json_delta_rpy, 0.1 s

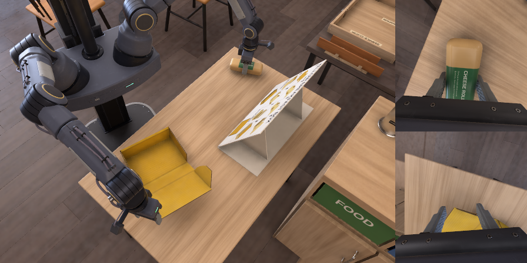R 705 -126 145, 11 9 -99, -79 -60 -14, 60. L 283 586 20, 0 0 -100, 66 -75 0, 56. Base. Camera 1025 -155 1086, -45 29 -85, 54 84 0

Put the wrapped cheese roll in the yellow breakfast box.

{"left": {"position": {"x": 0.0, "y": 0.3, "z": 12.2}, "grip": 0.45}}
